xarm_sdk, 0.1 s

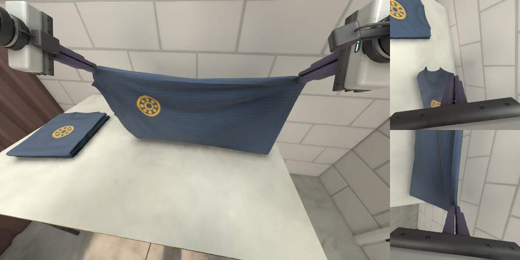R 553 -246 364, 81 -1 -58, 58 -1 81, 4. L 562 403 363, 81 -1 -59, 59 -1 81, 3. Base. Head 7 41. Camera 154 10 489, 75 9 -66, 12 -99 0
right.set_servo_cartesian([553.1, -246.5, 363.6, 125.6, 0.0, 89.1])
right.set_gripper_position(26)
left.set_servo_cartesian([562.0, 403.3, 363.2, 126.1, 0.0, 89.3])
left.set_gripper_position(21)
base.move(0.0, 0.0, 0.0)
head.move(7.0, 41.3)

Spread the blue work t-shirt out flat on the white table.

right.set_servo_cartesian([533.1, -246.4, 344.1, 127.9, -0.2, 88.9])
right.set_gripper_position(8)
left.set_servo_cartesian([542.2, 403.9, 342.8, 128.6, -0.2, 89.0])
left.set_gripper_position(5)
head.move(6.9, 41.3)
